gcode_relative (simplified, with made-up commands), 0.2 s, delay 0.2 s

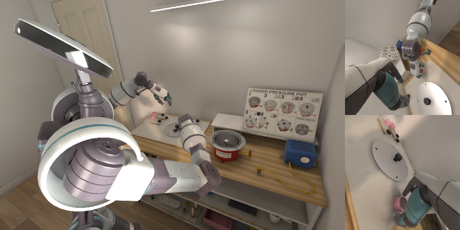R 685 308 862, 31 -17 -93, 47 88 -1, 40, tips 21 16 153, 22 100 154, 8 54 93. L 550 449 1141, 38 28 -88, -58 82 1, 27, tips 21 -25 153, 22 -91 155, 9 -54 93. Base. Camera 76 -598 1640, 39 79 -46, 87 -49 -10

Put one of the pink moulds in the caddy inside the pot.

T1 G91 G1 X0.0 Y0.0 Z0.0 A0.0 B0.0 C0.0 S32.1
T1 M100 (thumb) -0.1 3.2 0.0
T1 M100 (index) 0.0 -3.6 0.0
T2 G91 G1 X0.0 Y0.0 Z0.0 A0.0 B0.0 C0.0 S26.4
